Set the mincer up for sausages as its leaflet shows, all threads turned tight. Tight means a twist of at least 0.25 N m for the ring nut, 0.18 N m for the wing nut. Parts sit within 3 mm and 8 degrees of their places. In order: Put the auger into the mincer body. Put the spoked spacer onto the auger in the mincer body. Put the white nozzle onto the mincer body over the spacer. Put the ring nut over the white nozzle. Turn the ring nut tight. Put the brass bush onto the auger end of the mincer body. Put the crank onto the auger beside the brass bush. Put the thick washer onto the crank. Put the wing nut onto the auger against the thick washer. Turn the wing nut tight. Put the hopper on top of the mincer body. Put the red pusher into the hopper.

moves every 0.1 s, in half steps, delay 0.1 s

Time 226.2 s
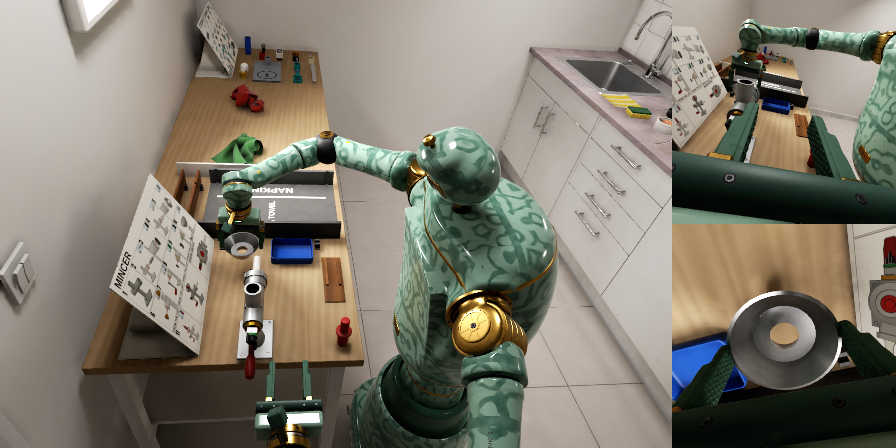C541 R450730486500600500400500501102e508670530 L494692365492500600600499508050e567681290

R512380449500532500500
R518386435500530498500
R521392423500530498500
R521398417500528500500
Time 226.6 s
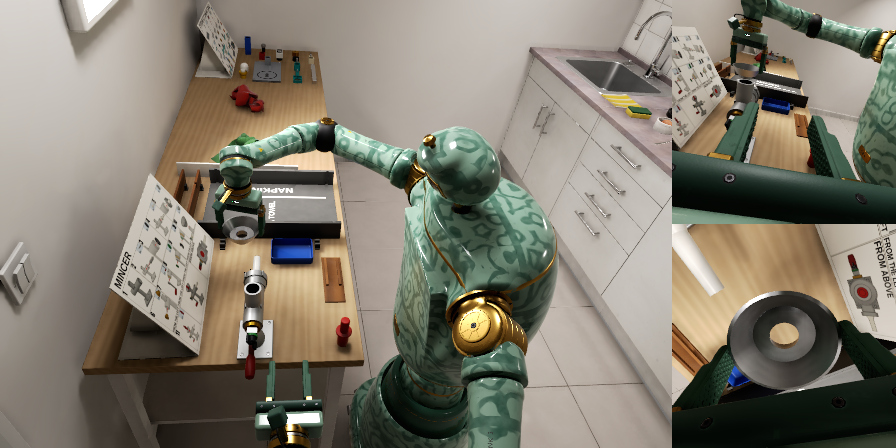C541 R453706474501600500403501523102e505658524 L494692365492500600600499508050e567681290

R524404410500528500500e477460442
R526412404500530500500e477462434
R527422398500530500500
R527430394500532500500
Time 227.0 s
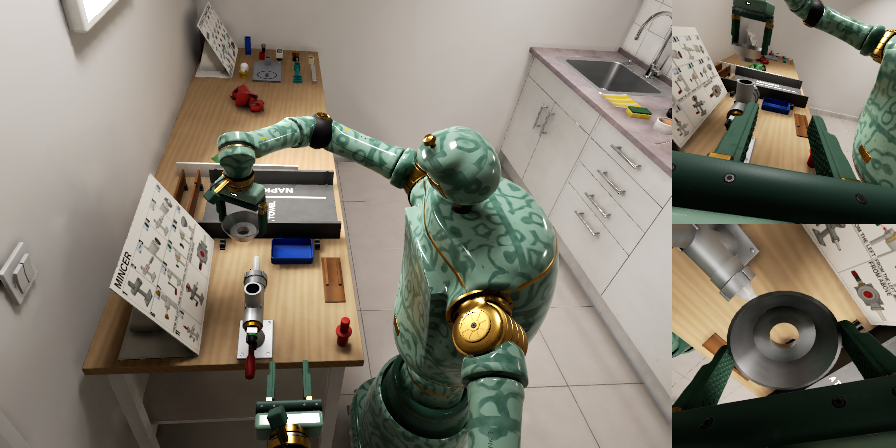C541 R458687454501600500410501543102e500649510 L494692365492500600600499508050e567681290

R530442386500534500500
R532460382500538500500
R532500386500544502500
R529538398500548502500
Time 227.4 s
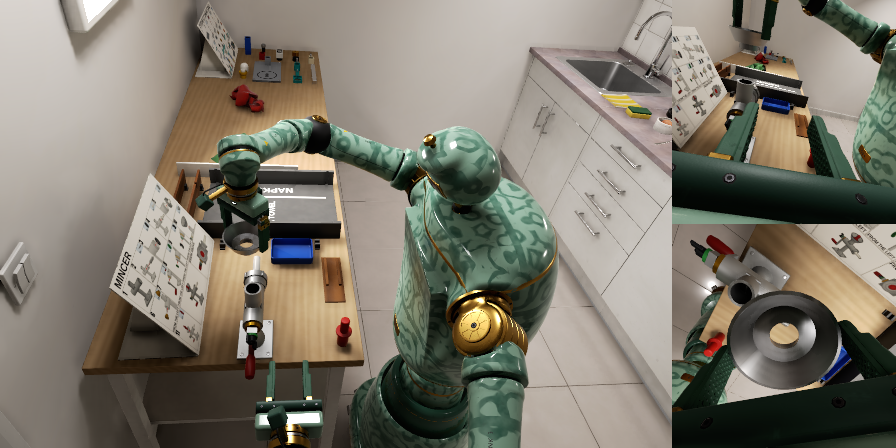C541 R465679429501600501426500567102e497644490 L494692365492500600600499508050e567681290

R520558431498540500500
R511558467498528500500e490556481 L500498500
R505538490498514502500
hold
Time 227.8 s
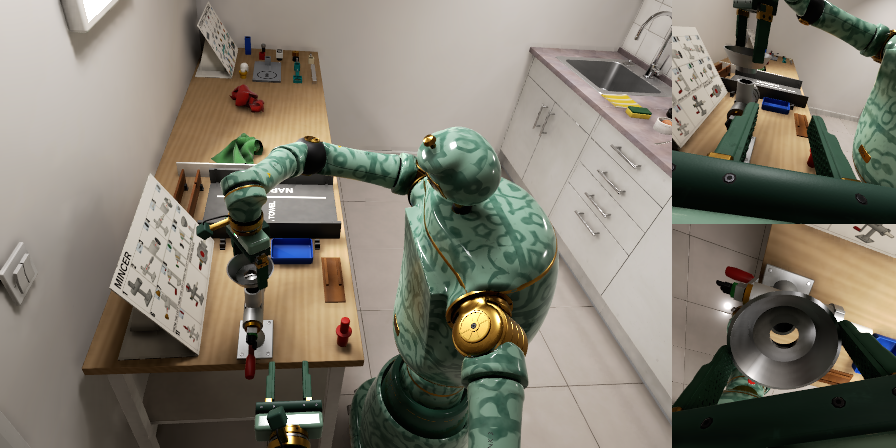C541 R468690420501600500443501582102e495654484 L494692365492500600600499508050e567681290

R500500500500500500500
hold
hold
hold
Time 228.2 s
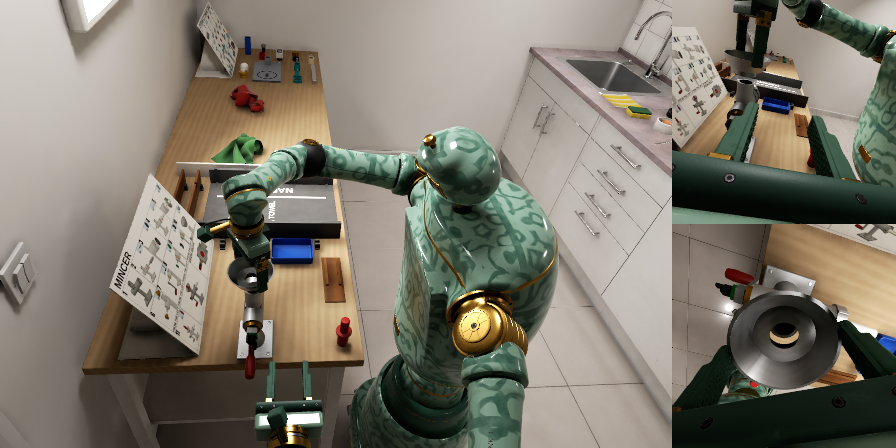C541 R468691419501600500443501582102e495654484 L494692365492500600600499508050e567681290

hold
R500504500505500492500
R498512500509500487500
R498514498507500489500
R500512498504500494500
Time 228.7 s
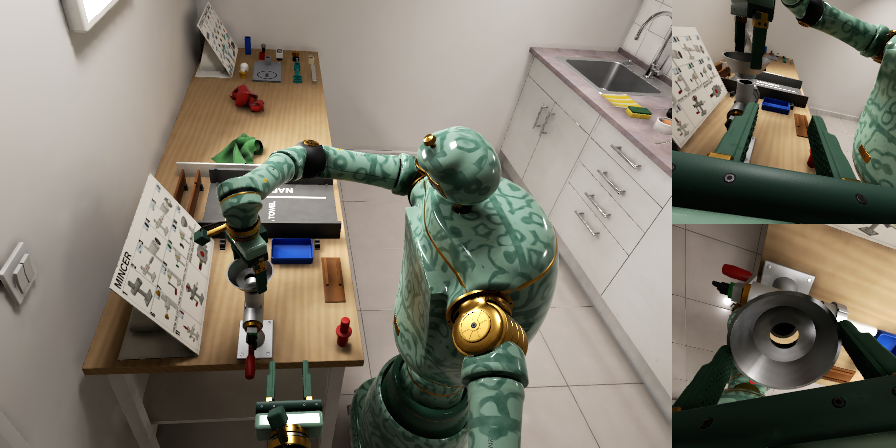C541 R467692419508600504443501582102e496653480 L494692365492500600600499508050e567681290

R502508500
hold
R502498500500500500500
hold
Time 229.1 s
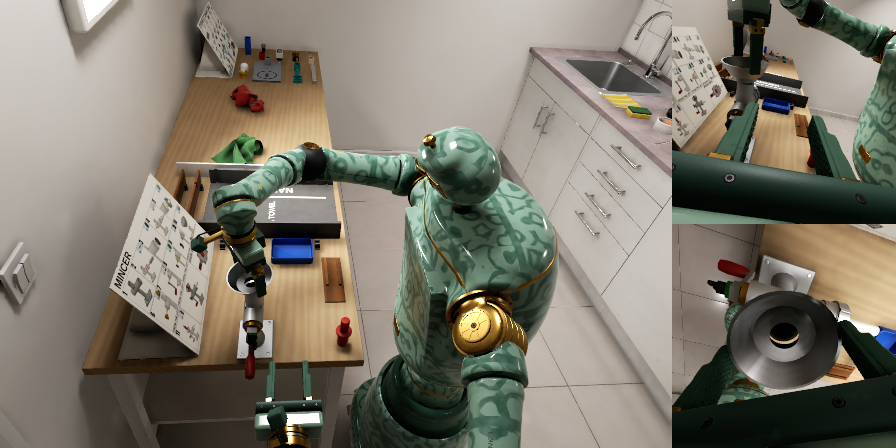C541 R467694419509599505443501582102e496654479 L494692365492500600600499508050e567681290

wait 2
R500502500500500498500
hold
R500504500
R502504500
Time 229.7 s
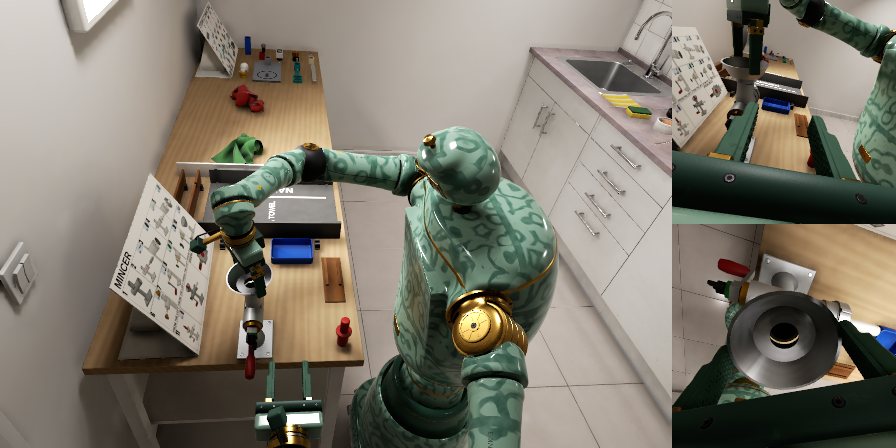C541 R467694419510599505443501582102e496654478 L494692365492500600600499508050e567681290

hold
R504500500
R504500500
hold
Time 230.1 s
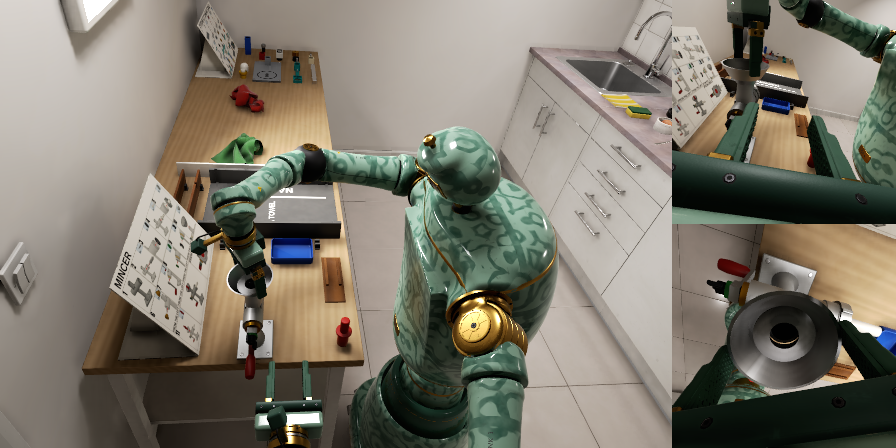C541 R468695419510599505443501582102e495654479 L494692365492500600600499508050e567681290

R502500502
hold
R500500504
hold
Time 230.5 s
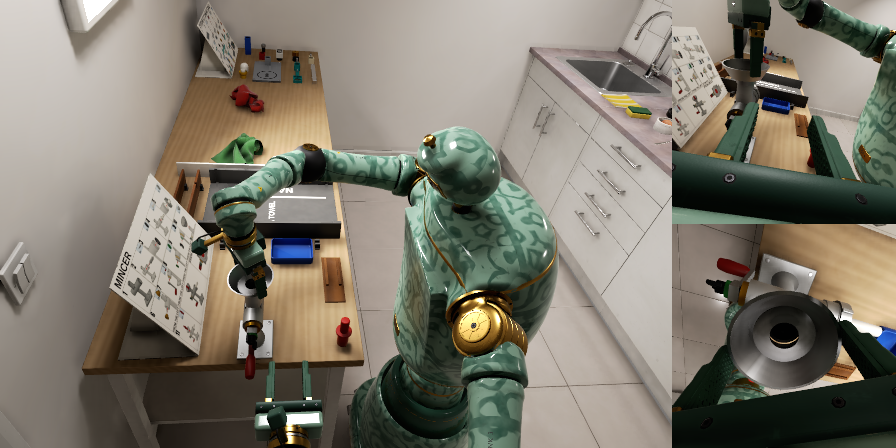C541 R468695419510599505443501582102e495655479 L494692365492500600600499508050e567681290

R500500502500500502500
R502500502498500504500
R504500502495500508500
R506500502495500510500
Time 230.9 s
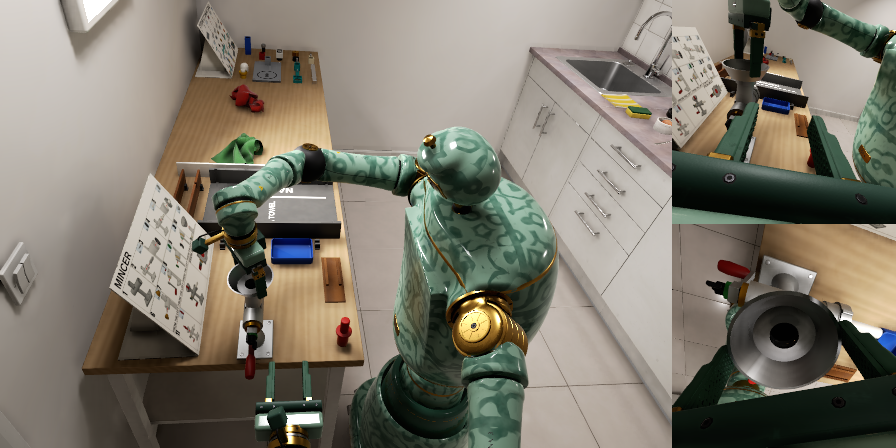C541 R468695419508600504443502582102e495655480 L494692364492500600600499508050e567681290

R506500502493500509500
R504500500493500507500
hold
hold
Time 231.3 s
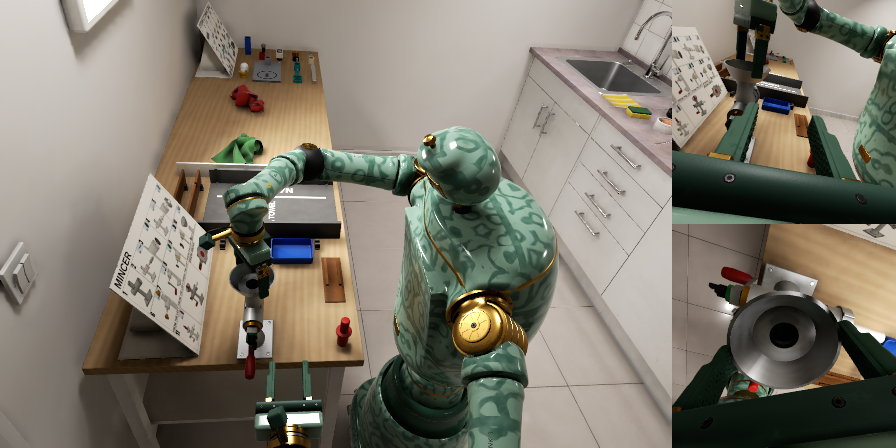C541 R468696420502600499443502582102e495658485 L494692365492500600600499508050e567681290

R502498500
hold
hold
R500506500
R500514500500500502500
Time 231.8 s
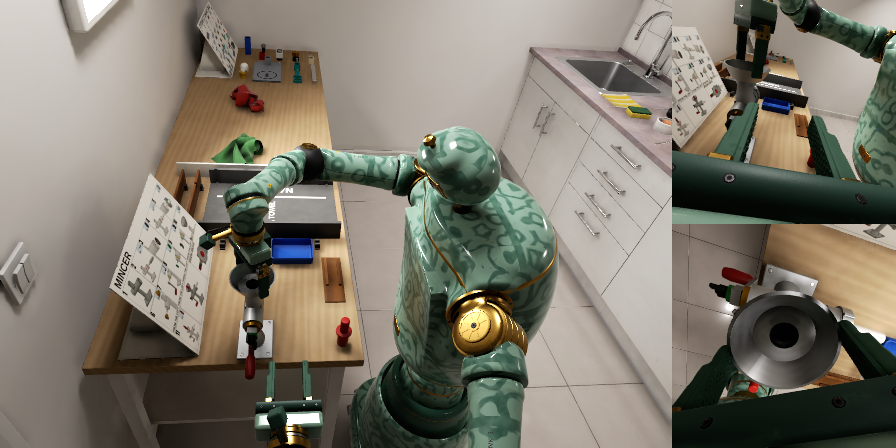C541 R468696420502600499443502582102e495658485 L494692365492500600600499508050e567681290

R500516500
R502510500
R502504500
hold
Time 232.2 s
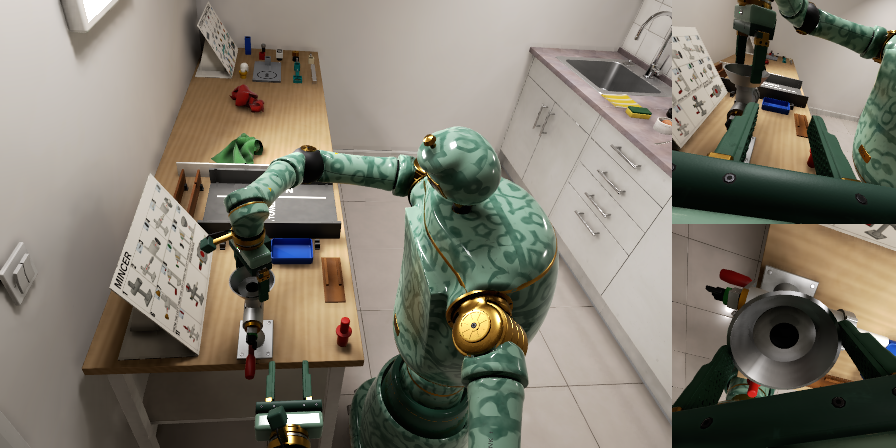C541 R468698420501600499443501582102e495660485 L494692365492500600600499508050e567681290

hold
R502504500500500500510
hold
hold
hold
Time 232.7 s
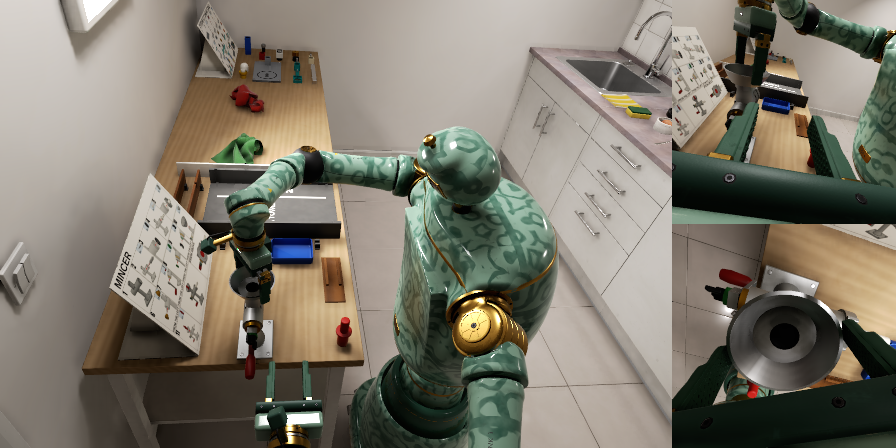C541 R468699420501600499443501582110e495660485 L494692365492500600600499508050e567681290

R500490500
R500476502
R502460502
R502450500
